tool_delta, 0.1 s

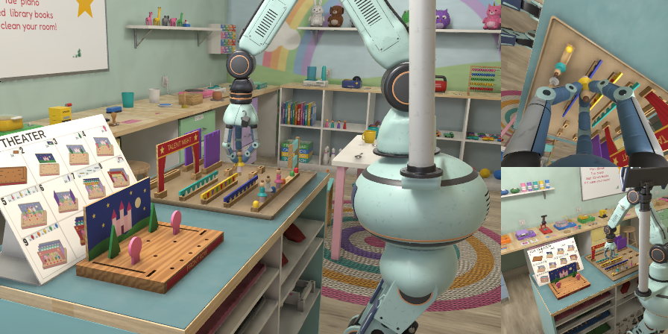R -22 328 1380, 0 100 1, -94 0 35, 9, tips 0 -12 146, 13 8 146, -8 5 146. Base. Camera 476, 1 25 97, 100 -2 0

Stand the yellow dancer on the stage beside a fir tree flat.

R552511499500501500491t500509495i487491493m511494493 B500500500
